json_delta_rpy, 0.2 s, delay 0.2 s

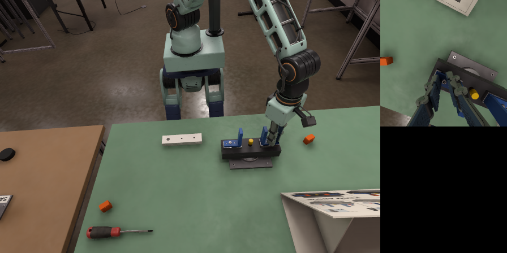R 504 288 104, 0 0 -100, 65 -76 0, 17. Base. Camera 925 68 705, -63 -8 -77, 0 99 -10

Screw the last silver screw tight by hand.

{"arm": {"position": {"x": -1.3, "y": 7.3, "z": 23.6}, "rotation": {"roll": 0.0, "pitch": 0.0, "yaw": -0.2}, "grip": 0.13}}
